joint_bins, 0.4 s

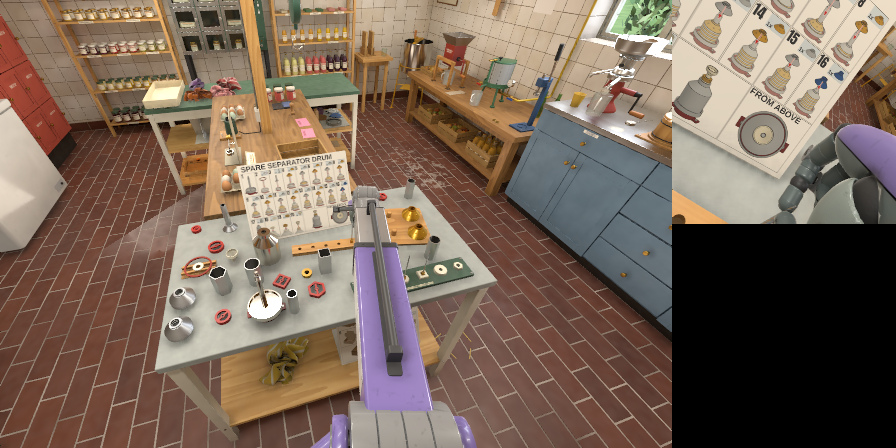R joints 35 87 126 4 -50 -7, 649 -391 111, 0 0 -100, 87 -50 0, 0, tips 17 39 103, 20 54 103, 7 32 74, -8 29 67, -17 31 59. Torso joints 686. Base. Camera 25 122 833, 61 -43 -67, -57 -82 0

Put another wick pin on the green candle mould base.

128 130 128 128 126 128 0 128 128 128 128 128 128 128 128 128 128 128 127 128 128 128 128 128 128 128
